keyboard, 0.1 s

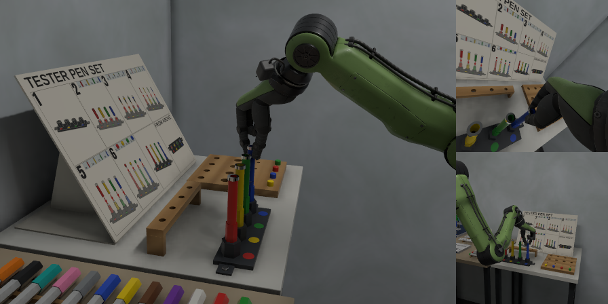R 50 226 703, -2 100 2, -54 -3 84, 2, tips 15 35 125, 16 60 126, 6 44 71, -10 41 64. Camera 1208, 1 31 95, 100 -3 0

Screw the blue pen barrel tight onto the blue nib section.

> z4 thumb 0 -2 0 index 0 2 0
